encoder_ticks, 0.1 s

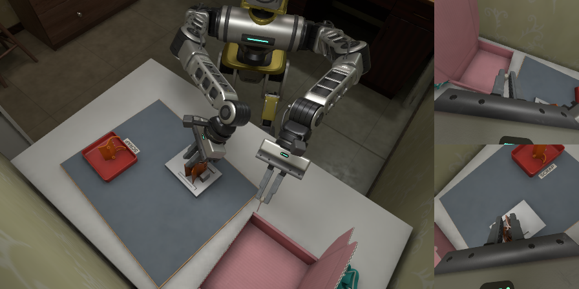R joints 114 -1 -115 43 -90 98 -81, 612 -134 127, 27 -51 -82, -88 -47 0, 16. L joints 120 11 -117 47 -69 42 -164, 724 70 226, 77 -28 -57, -34 -94 0, 11. Torso joints 260. Base. Camera 1003 -12 868, -52 -6 -85, -18 98 4
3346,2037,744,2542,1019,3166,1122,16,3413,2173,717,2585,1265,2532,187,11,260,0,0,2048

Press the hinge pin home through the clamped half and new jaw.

3388,2082,757,2642,1032,3190,1165,40,3413,2171,717,2584,1265,2532,188,0,260,0,0,2048
